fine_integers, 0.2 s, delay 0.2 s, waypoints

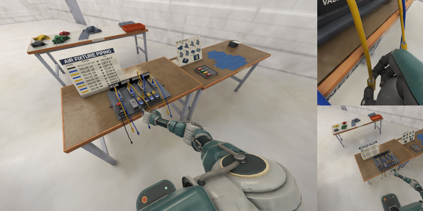R 604 -187 778, 23 12 -97, 37 -93 -2, 3, tips 18 34 106, 18 59 109, 7 45 62, -10 43 56, -21 38 54. Base. Head -23 50. Camera 124 -33 1563, 59 -25 -77, -39 -92 0
60397,-18735,77801,-29918,-5727,-3790,339,1759,3352,10630,1811,5857,10884,664,4525,6248,-989,4255,5627,-2086,3832,5417,0,0,0,-3982,8805

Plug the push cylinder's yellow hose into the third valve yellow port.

60420,-18720,77776,-29959,-5685,-3773,896,1733,2998,10665,1804,6208,10905,664,4527,6238,-1001,4270,5573,-1953,3803,5397,6,33,4,-3969,8781
